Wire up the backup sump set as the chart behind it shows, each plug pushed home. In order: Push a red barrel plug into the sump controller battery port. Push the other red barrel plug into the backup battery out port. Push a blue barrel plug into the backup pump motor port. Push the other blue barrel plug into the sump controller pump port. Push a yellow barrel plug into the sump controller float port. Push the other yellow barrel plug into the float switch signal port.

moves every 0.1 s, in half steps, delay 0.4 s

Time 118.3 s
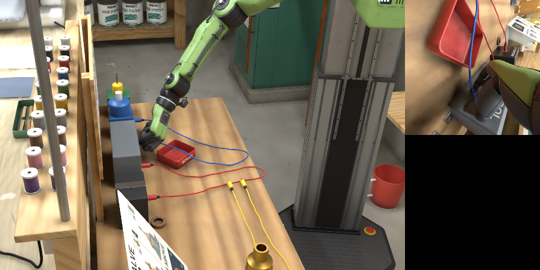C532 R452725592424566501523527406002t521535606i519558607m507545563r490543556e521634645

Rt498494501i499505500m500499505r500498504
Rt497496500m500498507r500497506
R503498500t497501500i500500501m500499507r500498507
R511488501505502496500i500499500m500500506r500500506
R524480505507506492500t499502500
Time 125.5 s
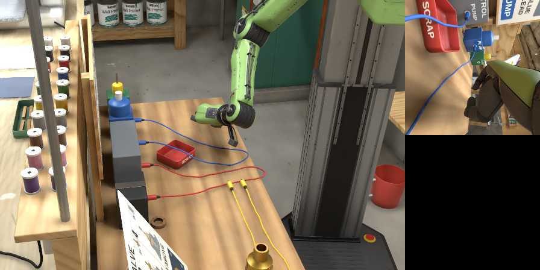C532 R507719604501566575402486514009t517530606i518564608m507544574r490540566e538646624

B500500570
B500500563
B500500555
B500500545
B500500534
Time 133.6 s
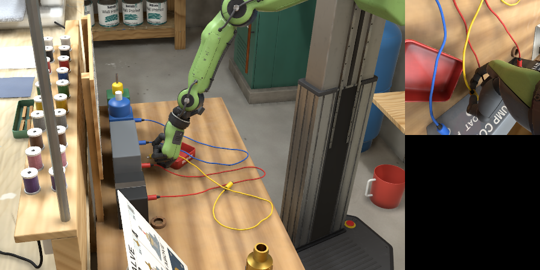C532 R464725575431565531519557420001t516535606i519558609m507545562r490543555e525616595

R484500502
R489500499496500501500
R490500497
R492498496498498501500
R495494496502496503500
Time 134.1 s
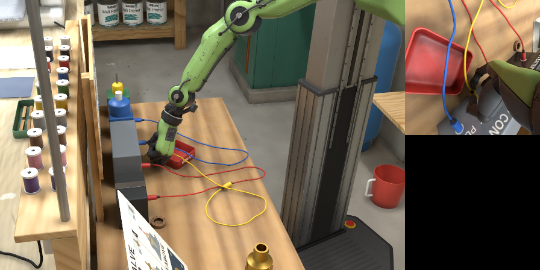C532 R460727579433569529519553418001t516535606i523557609m507545562r490543555e528623595

R494494499505496506500
R494494499506496508500
R493494498505498506500t503513494i498487492
Rt503515492i498485490
R491496502t504517491i501482488
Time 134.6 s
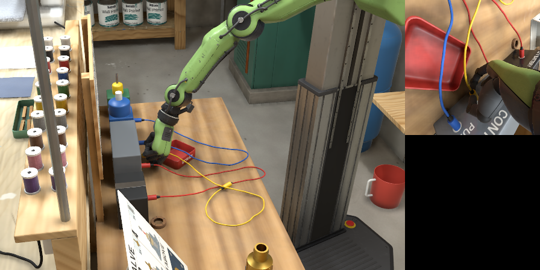C532 R458727578432568527520553418001t516535606i523557609m507545562r490543555e529624594

R492498503501500502500t503519489i505479485
Rt502521487i505478484
Rt502522486i505477483
R496496501
R492494499501498502500i505477482
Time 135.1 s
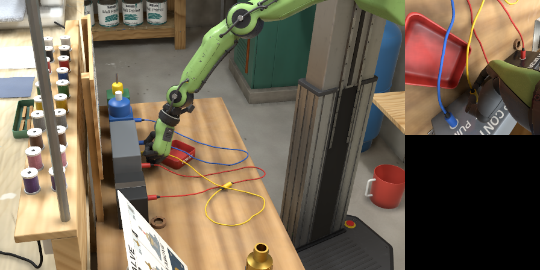C532 R457726578429565528519556419001t518535606i518558609m507545562r490543555e529624594

R489494499502496503500
R489494499504496505500
R490494500504498505500
R489494499504498505500
R486494498502498506500
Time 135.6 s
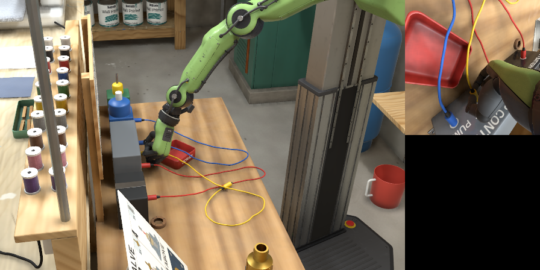C532 R457726578428564527520556420001t518535606i519558609m507545562r490543555e529624594

R484494499
R483494501t500522487
R483492501500500503500
R483494501498500501500
R484492499
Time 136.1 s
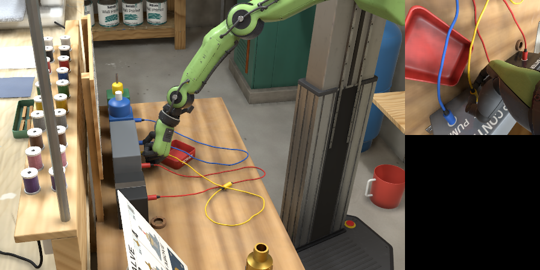C532 R456726578426562527520558421001t518535606i519558609m507545562r490543555e529625594

Rt504522486i505477483
hold
hold
hold
R485490504
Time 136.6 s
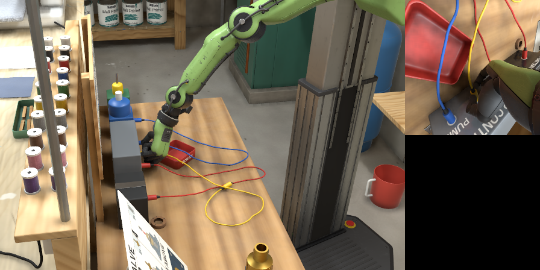C532 R455726578426562526520557421001t517535606i519558609m507545562r490543555e530626593

hold
hold
R487490503
hold
hold
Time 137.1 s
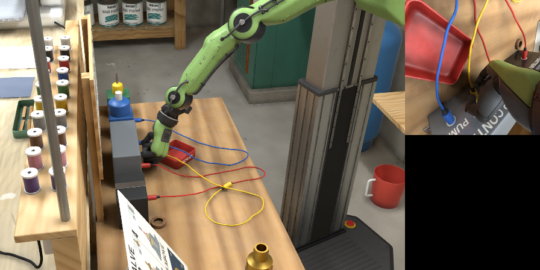C532 R455726578426562526520557421001t519535605i518558609m507545562r490543555e530626593

R494494502t500512494i502487493
R501498502500500500500t500499500i500499500
R501500502t500498500i500501500
R501500502500500500500t500497500i500503500
Rt501496501i500503499
Rt500493500i499508499m500499503r500499502
Rt499496500i499506499m500499506r500499505
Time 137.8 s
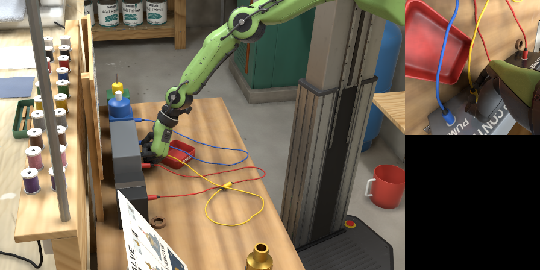C532 R455726578426562526521558421002t518534606i518559609m507545562r490543555e530626593

Rm500500506r500499505
R502500499m500500506r500499505
R502500496i500499500m500500505r500499505
Rt500500501m500499504r500499504
Rr500499503
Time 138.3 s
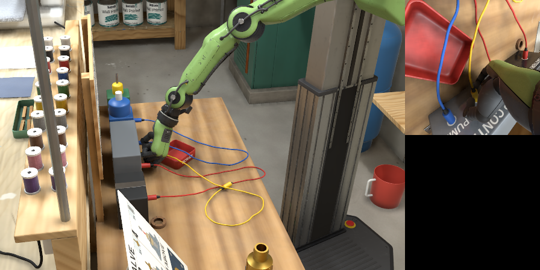C532 R455726578426562526520558421013t518527606i517567608m507544568r490542560e530626593

Rm500500502
hold
R503496500
R510490497502502499500
R520484493504506499500
R530480490505510504500
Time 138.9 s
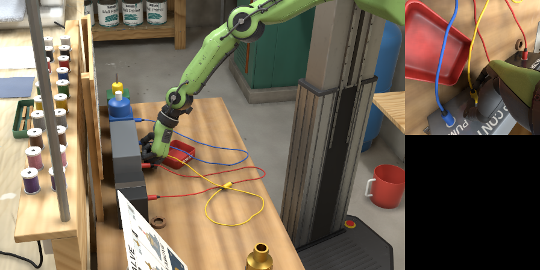C532 R455726577426562526520558421012t518527607i517566608m507543574r490540566e530625593

R536480488505512509500
R535484486504514515500i500501500
R533488484501518522500
R538488484498520524500
R546486477491522522500
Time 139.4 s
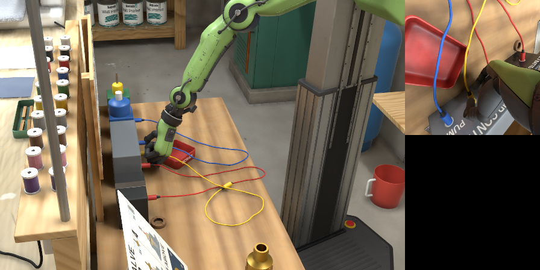C532 R460723576426560532515561422012t518527607i517565608m507544574r490540566e524615594

R555486473486526518500
R562488470480526513500
R566490467476526508500
R566492467474526505500
R566494464471526505500
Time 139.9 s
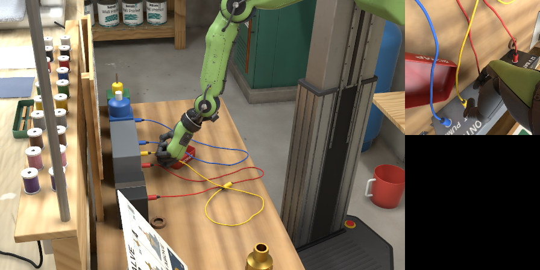C532 R470719572424547544490558419012t518528607i517567608m507544574r490540566e523612592

R562496465472526506500
R560498466477528510500
R558500468480530513500
R554500469483532513500
R551500468484532512500
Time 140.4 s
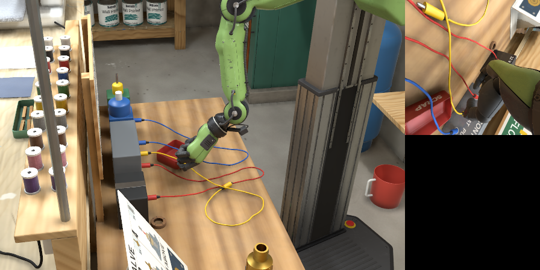C532 R488717563432554550466537414012t518528607i517567608m507544574r490540566e523613590

R554502469486532511500
R553502467487534510500
R553500467487534510500
R553500467487534510500
R553502467486534508500
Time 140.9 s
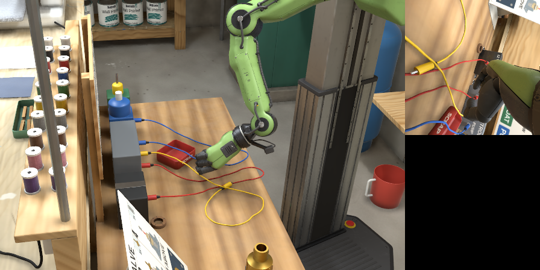C532 R504717555442557558439517422012t518528607i517567608m507544574r490540566e530627589

R553504467486534508500
R551504468486536508500
R550504469488534507500
R547504469488530507500
R540504474489526506500
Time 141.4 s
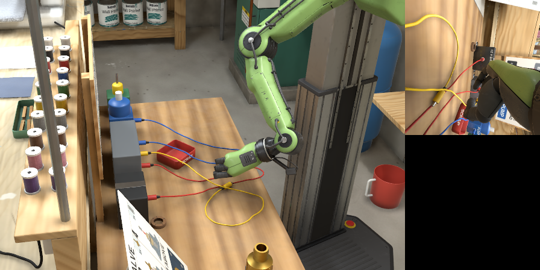C532 R520718546459561567415501447012t518528607i517567608m507544574r490540566e541641582

R533502480491522505500
R521502489494514505500
R509500495497506502500
hold
hold
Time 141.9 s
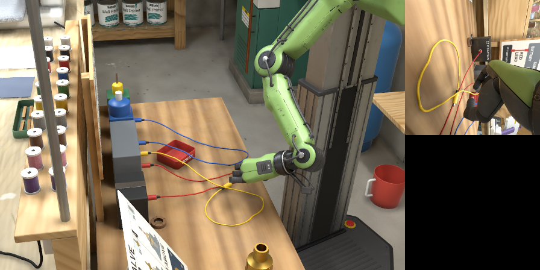C532 R531719540473567570405493470012t518528607i517567608m507544574r490540566e552649574

hold
hold
R499502498500500500500
hold
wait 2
R500500503 B502500498
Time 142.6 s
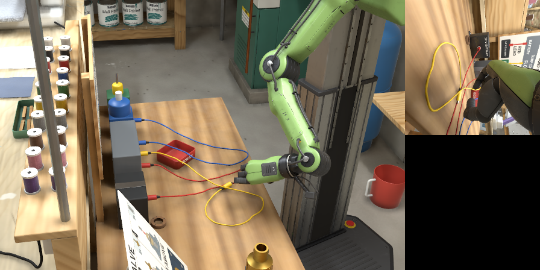C532 R533719539475568569404491475012t518528607i517567608m507544574r490540566e553650573

B509500491
B518500479
B528499467
B537499456
B545498447
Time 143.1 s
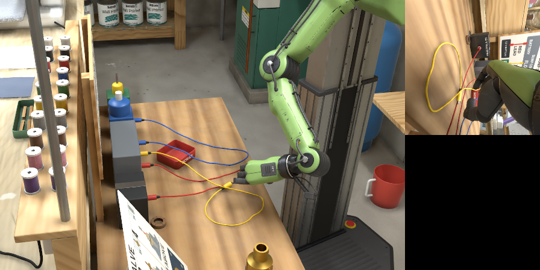C532 R533719539476568569403491476012t518528607i517567608m507544574r490540566e553650573

B552497439
R498500501 B558496432
B562496428
B566495424
B568495420
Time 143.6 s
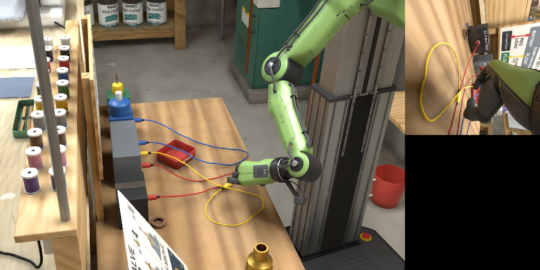C532 R529719538488568572401491492012t518528607i517567608m507544574r490540566e554650568

B569495420
B568495422
B566495424
B562495428
B557496434
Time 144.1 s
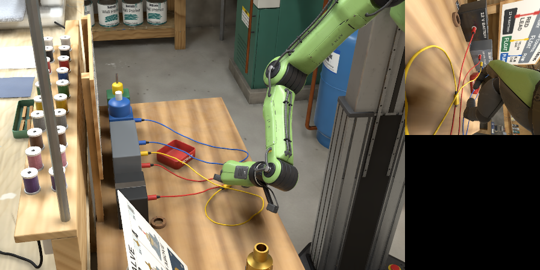C532 R521719538509568573403490521012t518528607i517567608m507544574r490540566e554650559

B551497443
B544497451
R501500502 B535498459
B526498470
R501498502 B517499482
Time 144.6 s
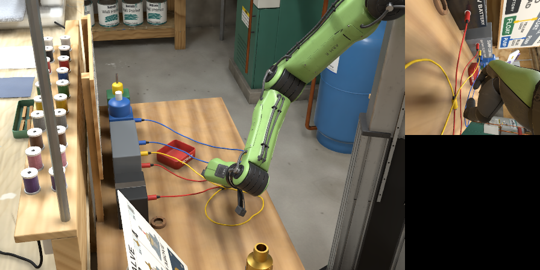C532 R515719539528568568411491545012t518528607i517567608m507544574r490540566e552650552

R501498502 B508499491
B501499488
B499499473
B499499456
B500499452
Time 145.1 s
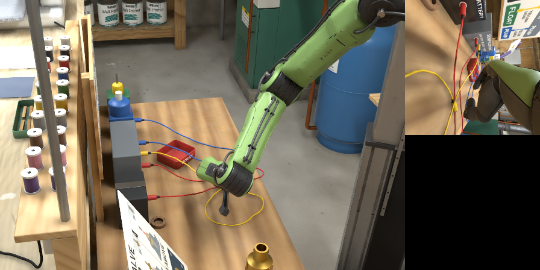C532 R512720539534568565416491554012t518528607i517567608m507544574r490540566e551650548

B500499462
B500499481
hold
R500498497
hold
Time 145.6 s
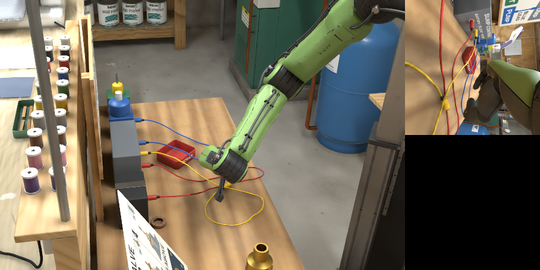C532 R515720556542568560424491564012t518528607i517567608m507544574r490540566e555650559

hold
hold
R508508501500502500500
R517520502499506498500
R524532502500510497500
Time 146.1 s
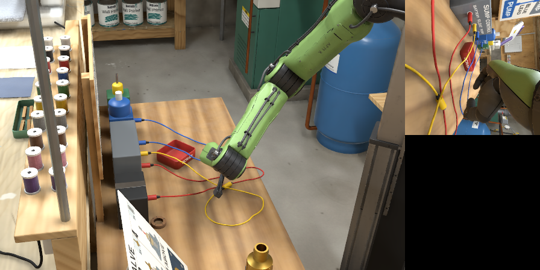C532 R516719556543568560424491565012t518528607i517567608m507544574r490540566e555650560

R528538504500512497500
R528542504498510497500
R524544502498508497500
R517538502496506498500
R510532500496504498500
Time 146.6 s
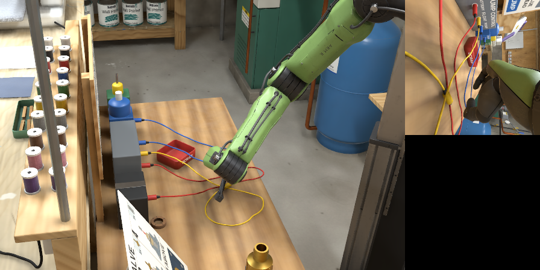C532 R520725557547567557428492569012t518528607i517567608m507544574r490540566e557652557

R504524499
R502516499497502500500
R496508495
R491502492
R486500488498500501500
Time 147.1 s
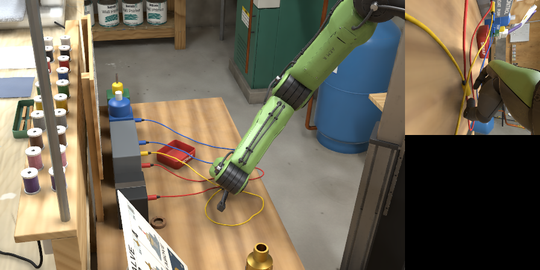C532 R524735557552567553432496573012t518528607i517567608m507544574r490540566e559655552

R483500488498500501500
R482500486497500500500
R485500487497500500500
R487500487
R490500490498500501500
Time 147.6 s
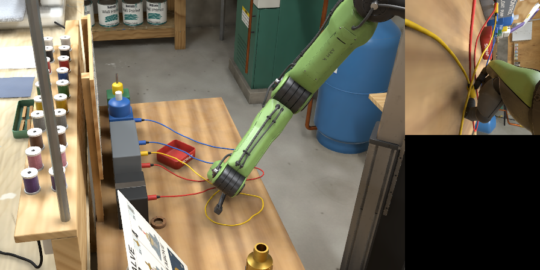C532 R522736555552569551432497574012t518528607i517567608m507544574r490540566e558656549

R496500495
R503502500
R504504502
R504504502
hold
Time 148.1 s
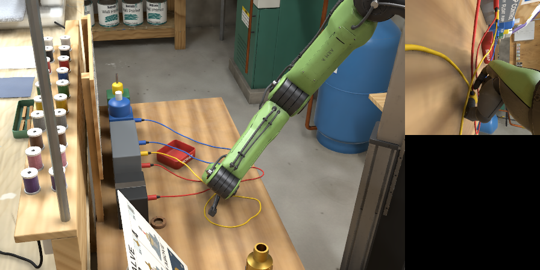C532 R519736552552569549433498574012t518528607i517567608m507544574r490540566e556656546

hold
Rt500504501i500496500
Ri501495500
hold
R501502502500500500500t501502500i500495500
Rt501502500i500495500
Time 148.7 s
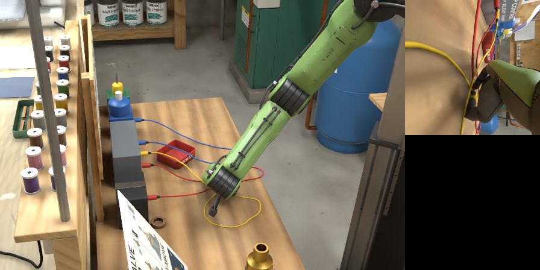C532 R519736552552570549433498574011t517529606i517566608m507544574r490540566e556656546

Rt501502500
Rt501498500i501495500
Rt501497500i501495500
Ri501495500
R504504499i501495500
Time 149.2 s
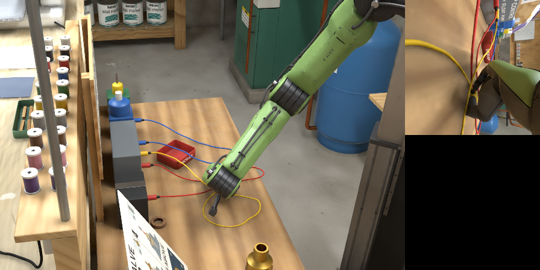C532 R519736553552570549433498574005t516533607i518561608m507544574r490540566e556656546

Ri500495500
Ri500495500
Ri501494500
hold
Rt501503499i501497498
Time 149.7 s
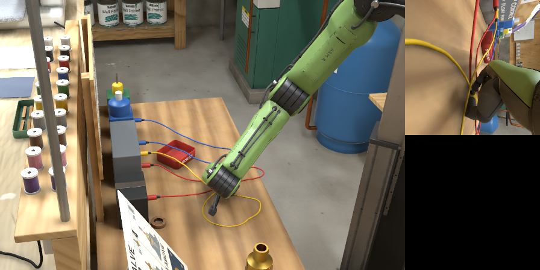C532 R519736553552570549433498574006t517530607i518557608m507544574r490540566e556656547

Rt501508497i501494496m500500497r500500498
Rt501511495i502490494r500500497
Rm500500497r500500497
Rm500500497r500500497
Rm500500497r500500497
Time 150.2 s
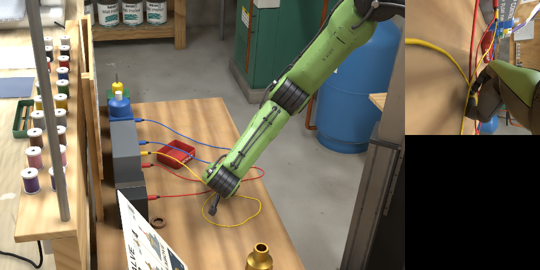C532 R519736553552570549433498574004t517531606i519557608m507544574r490540565e556656547

Ri501488494m500500497r500500497
hold
Rt501509495m500500497r500501497
R504502502t502511494i503486493m500500497
R508492514503494498500t503518489i505480487m500500497
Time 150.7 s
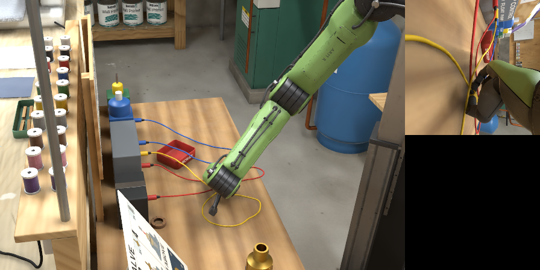C532 R519736553552570549433498574002t517533607i519557608m507544568r490540560e556656547

R513478530505488496500t503522486i505477483m500501498r500501499
R506466541504478495500t503523485i506476483m500501498
R498462540501470492500t502519488i504479486r500501499
R490466536499466488500t502515491i504483489m500501498r500501498
R485474529497464487500t501511493i502487492
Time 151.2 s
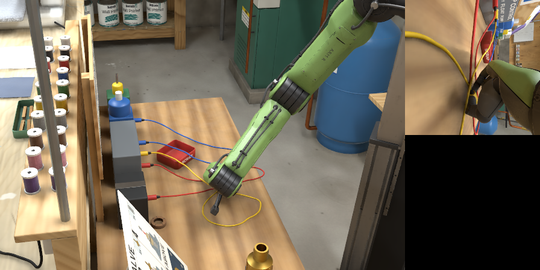C532 R520734556551568553430498571002t518533607i518557609m507544564r490542557e558655551

R484478525497464487500
R484480522499466486500t501512493i502486491
R485482519499466486500t501510494i499487492m500500501
R483484518499466486500t502510495r500500501
R482484516501466484500t503510494
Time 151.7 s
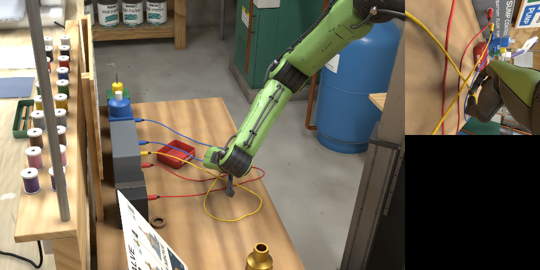C532 R517726565539565566411506546002t517533607i522556610m507546562r490543555e558647568

R484486515501466484500
R484486515502466486500
R485488514503466485500
R484488512503466485500
R484488512503466485500
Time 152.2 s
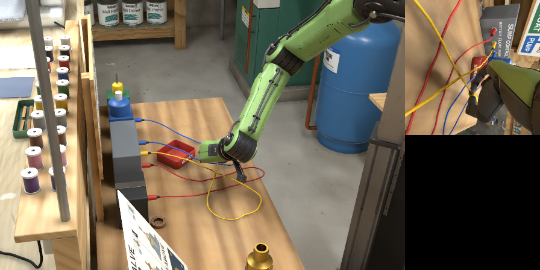C532 R512721570524560576403519516002t517533607i521556610m507546563r490543556e556639577

R483488511505466486500
R483490511506468485500
R486490511506468485500
R486490511506466485500
R485490509506466485500
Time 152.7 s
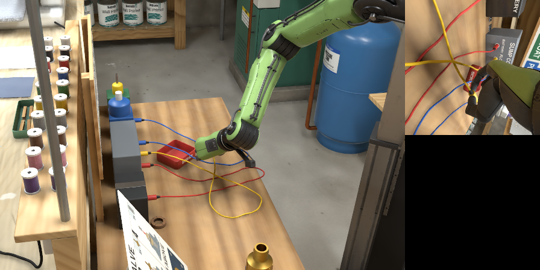C532 R507718574507555583406532487002t517533607i521556610m507546563r490543556e553631583

R485492509506466485500
R485492509508466484500
R485492509509468485500t503510495i500486491
R485490509507468487500
R485490509506466485500
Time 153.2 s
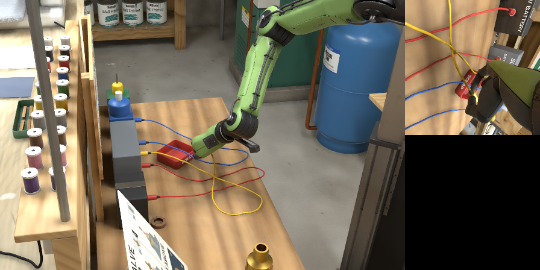C532 R502715576487549586420546462002t517533607i521556610m507546563r490543556e549622587

R485492509508466484500
R485492509509468485500
R486492508509470485500
R488494507507472487500
R489496506506476488500
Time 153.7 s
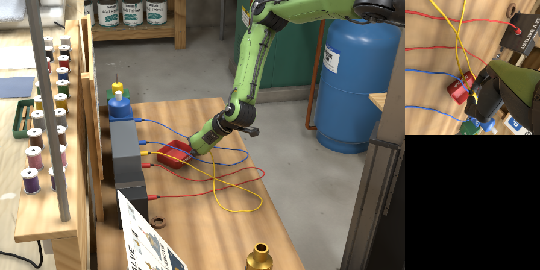C532 R497713579467546582442559444003t519532608i519556610m507546563r490543556e544613588

R492496506504482492500
hold
R500498500500498497500
hold
R502500499500500500500
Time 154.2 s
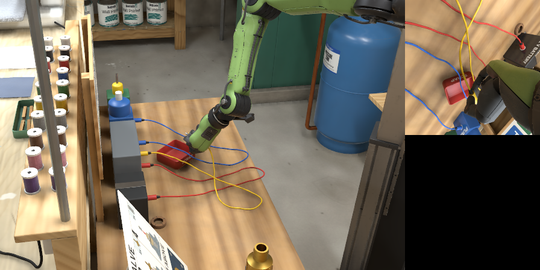C532 R493711580453545576463568437003t519532608i519556609m507546563r490543556e539605587

hold
R500500500
hold
hold
R500498500
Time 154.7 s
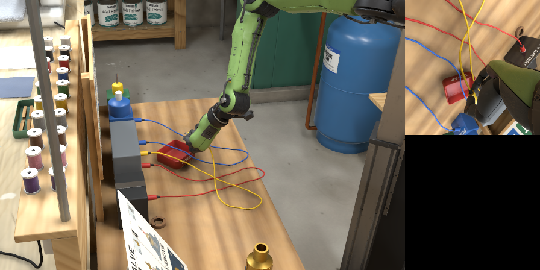C532 R493711580452545575465569436003t519532608i519556609m507546563r490543556e538605587

hold
R500498500
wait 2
B500500500
B497500503
B492500507
B485500512
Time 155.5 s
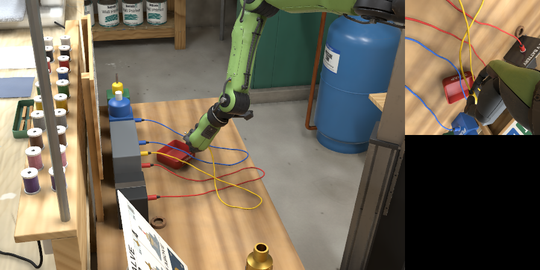C532 R492711580452545575464569436003t519532608i519556609m507546563r490543556e538604586

B479500515
B472500518
B466500521
B460500526
R500500500 B455500533
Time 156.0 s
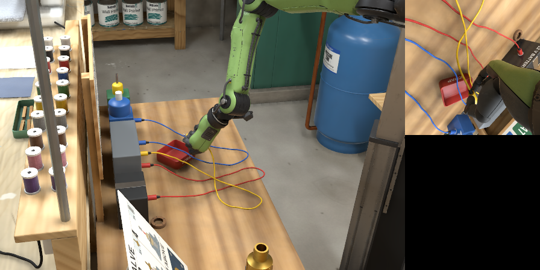C532 R492711577448545573468569435003t519532608i519556609m507546563r490543556e537604586

B450499539
B446499544
B442499549
B438499553
R500500500 B434498559
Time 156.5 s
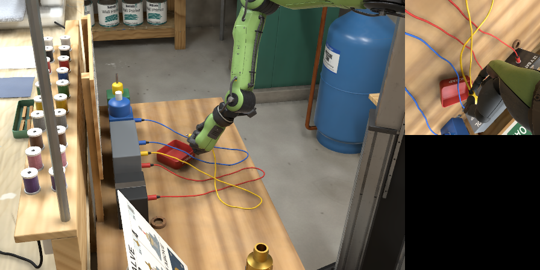C532 R494711578439545565477569431003t519532608i519556609m507546563r490543556e538605593

B431497563
B429497565
B427497566
Rt500512493i502487492 B426496569
B426496570
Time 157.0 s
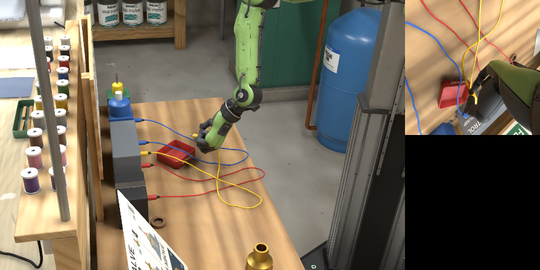C532 R498711578427545551491568428003t519532608i519556609m507546563r490543556e538605602

B426496569
R499500498 B426496568
B427496568
B429496566
B431496563
